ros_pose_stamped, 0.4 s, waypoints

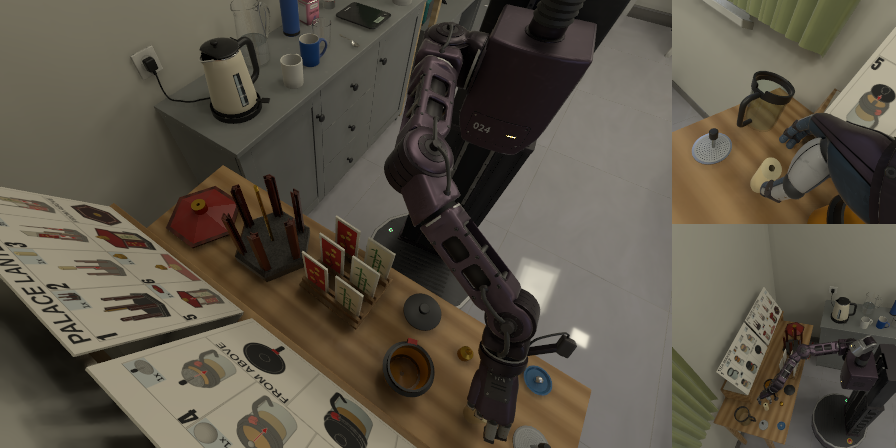R 612 163 112, -2 26 -97, 100 8 0, 54, tips 13 6 105, 20 72 105, 5 73 105, -8 34 56, -18 33 50. Base. Camera 758 -68 732, -48 -24 -84, -45 89 1
pose: {position: {x: 0.6125, y: 0.1634, z: 0.1122}, orientation: {x: -0.672, y: -0.729, z: -0.088, w: 0.097}}
gripper: {position: 0.0540}
thumb: {thumb_x: 0.0129, thumb_y: 0.0059, thumb_z: 0.1046}
index: {index_x: 0.0198, index_y: 0.0723, index_z: 0.1052}
middle: {middle_x: 0.0052, middle_y: 0.0727, middle_z: 0.1051}
ring: {ring_x: -0.0084, ring_y: 0.0337, ring_z: 0.0557}
little: {little_x: -0.0180, little_y: 0.0326, little_z: 0.0501}
base: {forward: 0.0000, left: 0.0000, turn_left: 0.000}

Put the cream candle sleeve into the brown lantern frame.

pose: {position: {x: 0.6152, y: 0.1625, z: 0.0882}, orientation: {x: -0.671, y: -0.730, z: -0.089, w: 0.096}}
gripper: {position: 0.0447}
thumb: {thumb_x: 0.0130, thumb_y: 0.0140, thumb_z: 0.1041}
index: {index_x: 0.0198, index_y: 0.0665, index_z: 0.1052}
middle: {middle_x: 0.0052, middle_y: 0.0679, middle_z: 0.1046}
ring: {ring_x: -0.0085, ring_y: 0.0339, ring_z: 0.0553}
little: {little_x: -0.0175, little_y: 0.0333, little_z: 0.0494}
base: {forward: -0.0001, left: -0.0001, turn_left: 0.000}
